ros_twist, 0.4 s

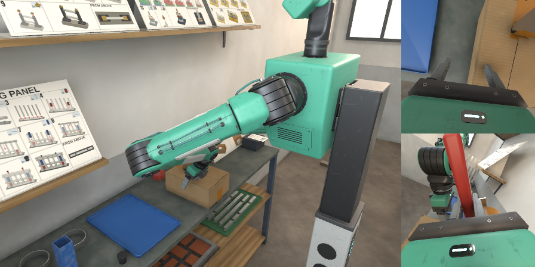R 488 51 1086, -3 100 -1, 80 3 61, 22. L 469 147 920, 44 3 -90, 5 -100 -1, 79. Base. Camera -259 976 1619, 58 -72 -39, -78 -63 1

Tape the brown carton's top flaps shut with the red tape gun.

right_twist: {linear: {x: -0.160, y: -0.008, z: -0.020}, angular: {x: 0.01, y: -0.20, z: 0.01}}
right_gripper: {position: 0.000}
left_twist: {linear: {x: -0.001, y: 0.001, z: -0.010}, angular: {x: 0.00, y: 0.00, z: 0.00}}
left_gripper: {position: 0.080}
cmd_vel: {linear: {x: 0.000, y: 0.000}, angular: {z: 0.000}}
